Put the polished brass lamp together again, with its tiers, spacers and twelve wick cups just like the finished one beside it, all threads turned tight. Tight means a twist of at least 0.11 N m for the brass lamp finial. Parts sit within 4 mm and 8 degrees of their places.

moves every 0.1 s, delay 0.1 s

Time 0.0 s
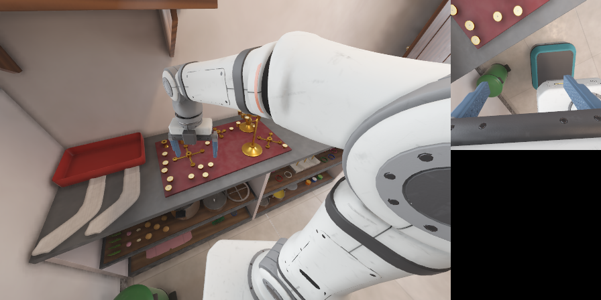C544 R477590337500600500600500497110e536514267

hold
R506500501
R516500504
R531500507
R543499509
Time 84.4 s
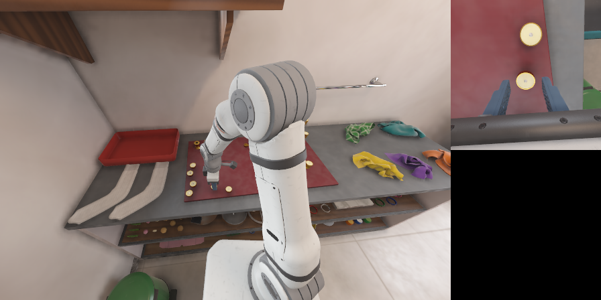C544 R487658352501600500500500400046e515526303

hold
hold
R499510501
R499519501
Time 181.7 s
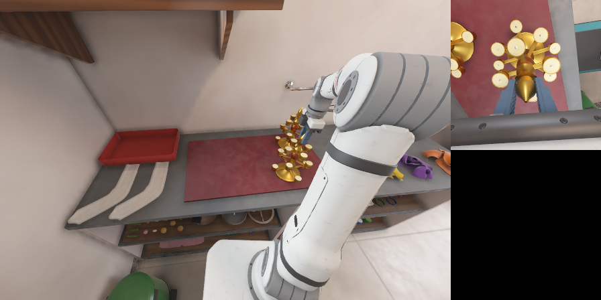C544 R587610378500600500481500402027e552521297

R499499500500560500500
R499499500500561500500
R499499500500561500500
R499499500500561500500
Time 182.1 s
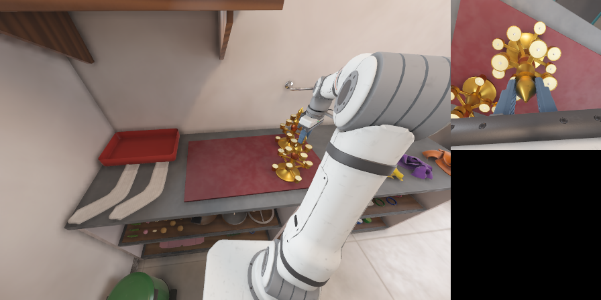C544 R587610378500600500409500458027e552521298

R499499500500557500500
R500499500500538500500
hold
hold
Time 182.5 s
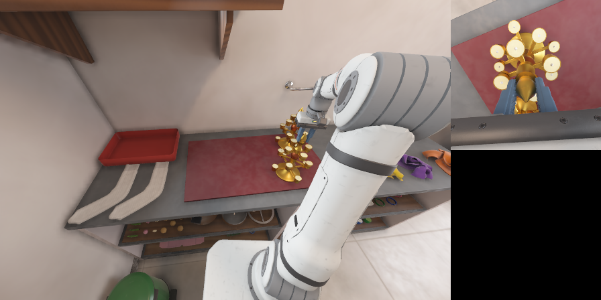C544 R587610378500600500402500518027e552521298

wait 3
R500498500
hold
hold
R500498500500500500510
R500498500500500500509
hold
hold
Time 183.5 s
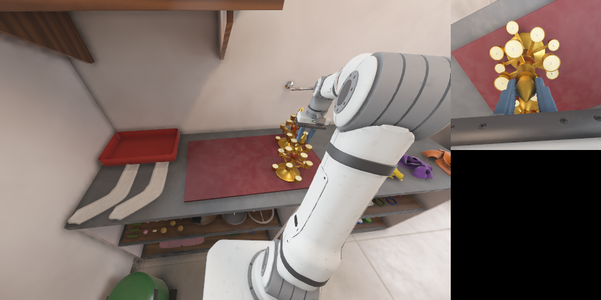C544 R587610378500600500402500521030e552521297

hold
hold
R500500499500488500500
R500500499500466500500
R500500500500447500500
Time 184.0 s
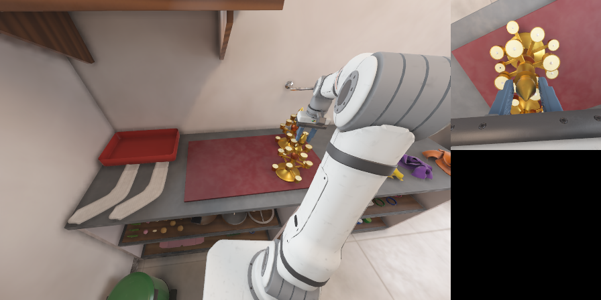C544 R587609378500600500401500516036e552521297

R500500500500440500500
R500500500500439500500
R500500500500440500500
R500500500500440500500
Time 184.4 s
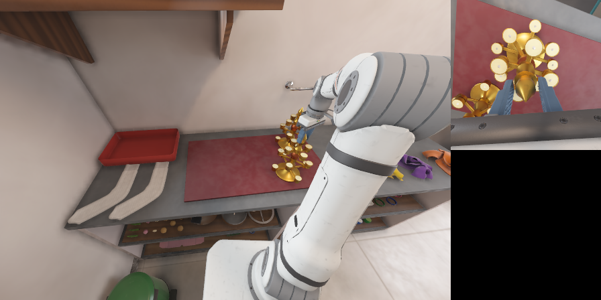C544 R587609378500600500424500435036e552521297

R500500500500439500500
R500499500500439500500
R500499500500439500500
R500500500500440500500
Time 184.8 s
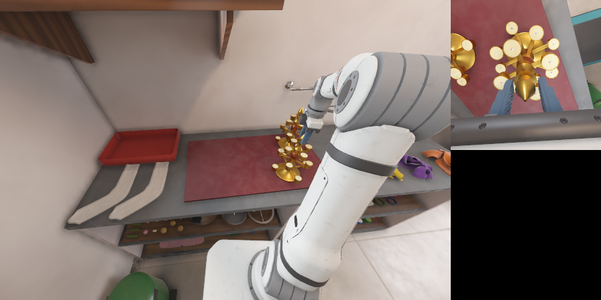C544 R587609378500600500487500401036e552521297

R500500500500440500500
R500500499500439500500
R500500500500439500500
R500500500499439500500
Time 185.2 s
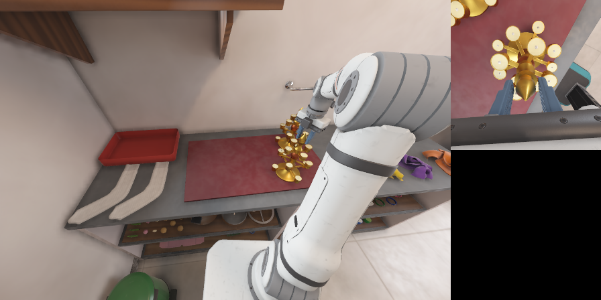C544 R587609378500600500573500431036e552521297

R500500500499440500500
R500500500500439500500
R500499500500439500500
R500499500500439500500
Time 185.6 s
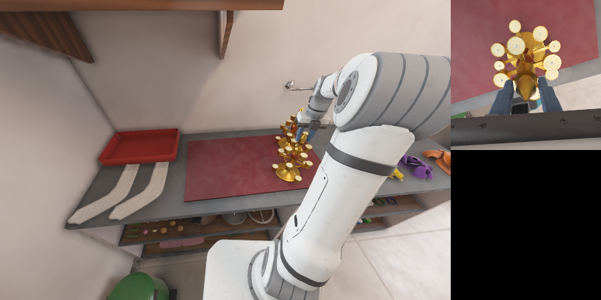C544 R587610378500600500600500508036e552521297

R500500500500440500500
R500500500500440500500
R500500499500440500500
R500500500500439500500
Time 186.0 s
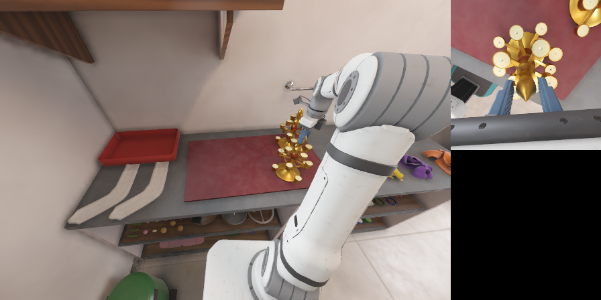C544 R587609378500600500561500579036e552521297

R500500500500439500500
R500499500500439500500
R500499500500439500500
R500500500500439500500
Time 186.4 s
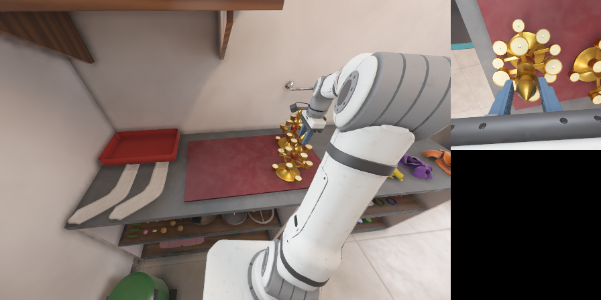C544 R587609378500600500482500598036e552521297

R500500500500440500500
R500500500500452500500
R500500500500474500500
R500500500
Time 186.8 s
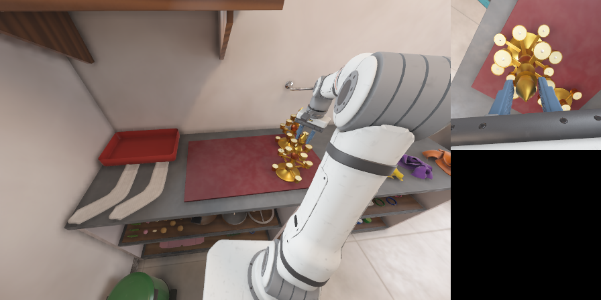C544 R587609378500600500424500565036e552521297

hold
R500499499500500500464
hold
hold
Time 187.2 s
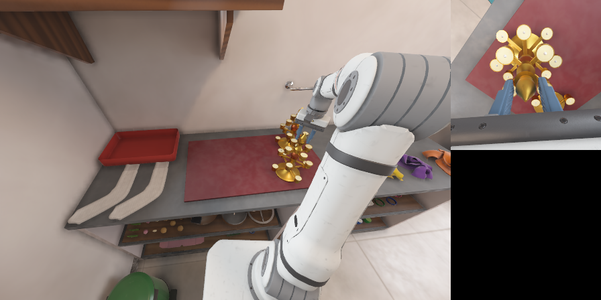C544 R587609378500600500420500559036e552521297

hold
R500500500
hold
R500500500500513500500
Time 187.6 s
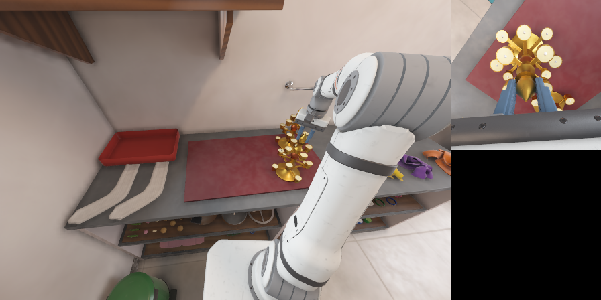C544 R587609378500600500420500559027e552521297

R500500500500535500500
R500500500500553500500
R500500500500560500500
R500500500500561500500
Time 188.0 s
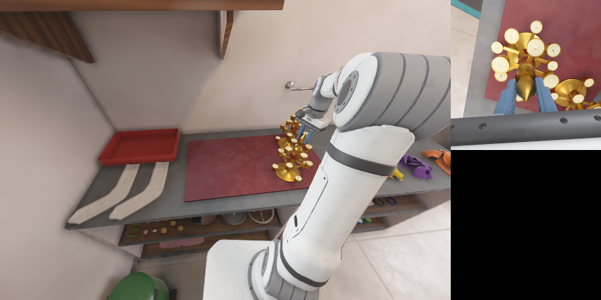C544 R587609378500600500458500591027e552521297

R501500500500560500500
R501500499500560500500
R501500499500561500500
R501500499500561500500
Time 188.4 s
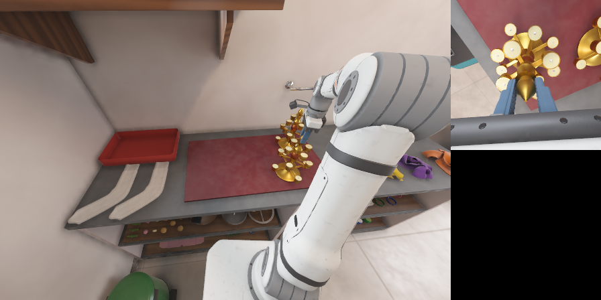C544 R587609378500600500539500592027e552521297

R500500499500561500500
R500500499500561500500
R500500498500561500500
R500500498500560500500
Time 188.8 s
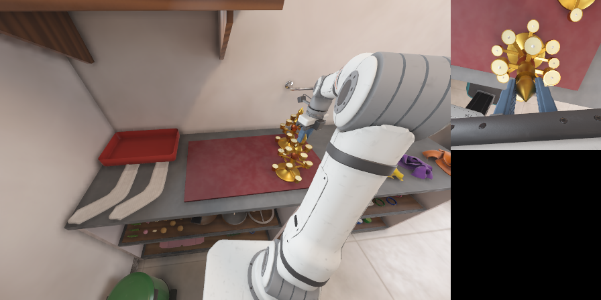C544 R587609379500600500598500522027e552521297

R500500498500560500500
R500500498500561500500
R499500498500561500500
R499500498500561500500
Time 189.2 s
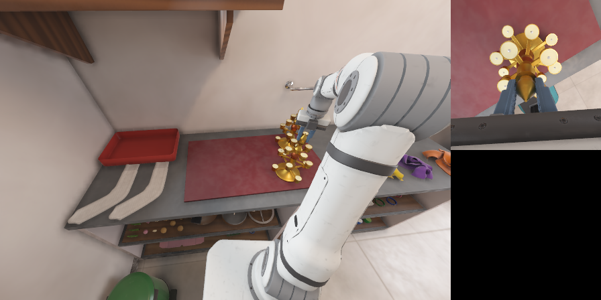C544 R587609379500600500582500442027e552521297

R499500498500560500500
R499500499500561500500
R499500499500561500500
R499500499500561500500
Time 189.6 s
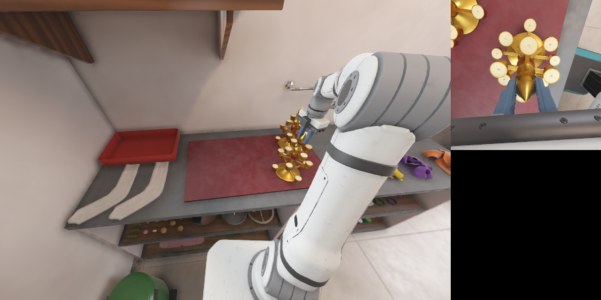C544 R587609379500600500512500401027e552521297

R499500499500560500500
R499500499500560500500
R499500499500561500500
R499500500500561501500
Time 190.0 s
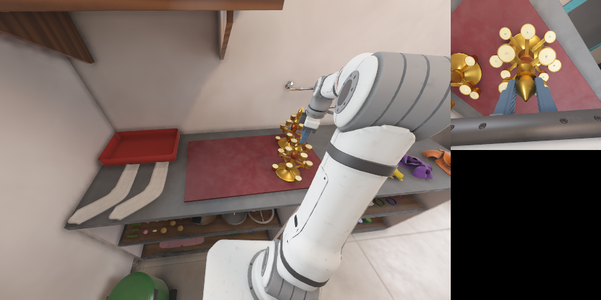C544 R587609378500600500443500418027e552521297

R499500500500561501500
R499500500500560500500
R499500500500560500500
R499500500500548500500
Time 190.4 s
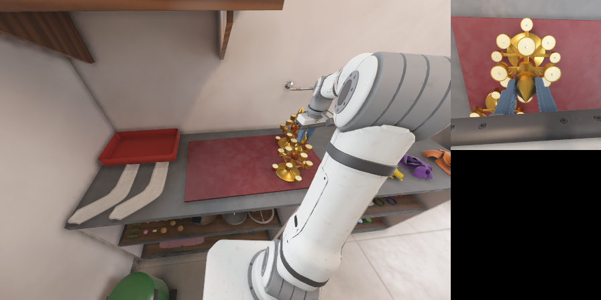C544 R587610378500600500400500498027e552521297

R500500500500526500500
R500500500500508500500
hold
hold
